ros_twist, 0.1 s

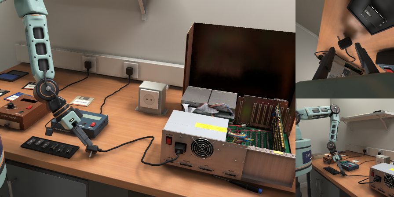R 436 13 44, 46 -43 -77, 1 88 -48, 52. Camera 183 -870 646, 43 80 -42, 89 -46 4

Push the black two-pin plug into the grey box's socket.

twist: {linear: {x: 0.026, y: -0.028, z: -0.046}, angular: {x: 0.00, y: 0.00, z: 0.00}}
gripper: {position: 0.049}
